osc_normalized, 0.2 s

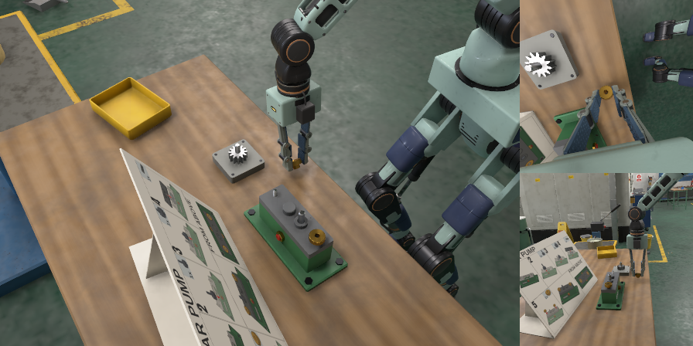R 529 -24 46, -1 10 -99, -100 -9 0, 28. Camera 926 619 840, -29 -60 -75, -89 45 -1

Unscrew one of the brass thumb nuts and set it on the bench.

[-0.002, 0.024, -0.011, -0.398, -0.042, -0.013, 1.00]
